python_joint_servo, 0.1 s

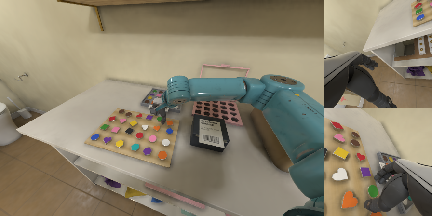R joints 107 49 -89 120 55 -78 73, 567 -180 29, 2 0 -100, 100 1 2, 54, tips 15 12 124, 24 81 126, 6 81 125. L joints 54 112 -31 141 81 -55 48, 418 363 84, 0 0 -100, -100 0 0, 96, tips 15 12 123, 21 -106 124, 4 -106 125. Torso joints 157. Base. Head -24 38. Camera 217 -35 380, 72 -32 -62, -41 -91 0
right.servo_j([1.862, 0.857, -1.553, 2.086, 0.957, -1.369, 1.279])
right.gripper.move(0.054)
right.move_thumb(0.015, 0.012, 0.124)
right.move_index(0.024, 0.081, 0.126)
right.move_middle(0.006, 0.081, 0.125)
left.servo_j([0.946, 1.953, -0.537, 2.466, 1.419, -0.955, 0.835])
left.gripper.move(0.096)
left.move_thumb(0.015, 0.012, 0.123)
left.move_index(0.021, -0.106, 0.124)
left.move_middle(0.004, -0.106, 0.125)
torso.move(0.157)
base.move(0.000, 0.000, 0.000)
head.move(-0.421, 0.665)

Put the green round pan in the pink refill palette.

right.servo_j([1.855, 0.858, -1.556, 2.086, 0.948, -1.365, 1.282])
right.move_middle(0.007, 0.081, 0.125)
head.move(-0.418, 0.663)
